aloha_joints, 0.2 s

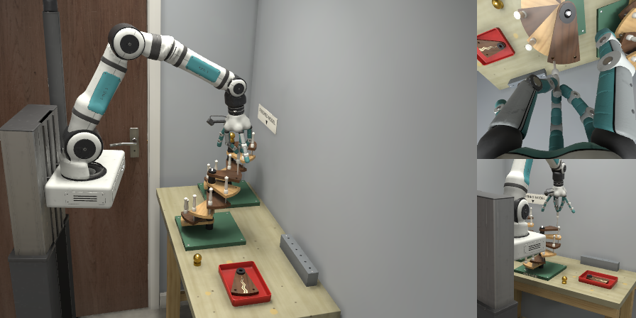R joints -19 18 99 2 54 -13, 592 188 369, 13 7 -99, 85 50 15, 6, tips 0 -11 146, 89 -29 145, 7 9 145, -7 9 146, -100 -33 140. Torso joints 799. Base. Camera 409 -1472 1017, 10 92 -38, 99 -8 7
[-0.325, 0.320, 1.731, 0.036, 0.942, -0.224, 0.04, 0.000, -0.011, 0.146, 0.089, -0.029, 0.145, 0.007, 0.009, 0.145, -0.007, 0.009, 0.146, -0.100, -0.033, 0.140, 0.799, 0.000, 0.000, 0.000]

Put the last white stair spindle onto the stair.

[-0.325, 0.337, 1.717, 0.030, 0.953, -0.220, 0.08, 0.000, 0.016, 0.126, 0.089, -0.029, 0.146, -0.007, -0.010, 0.129, 0.007, -0.013, 0.127, -0.100, -0.033, 0.140, 0.799, 0.000, 0.000, 0.000]
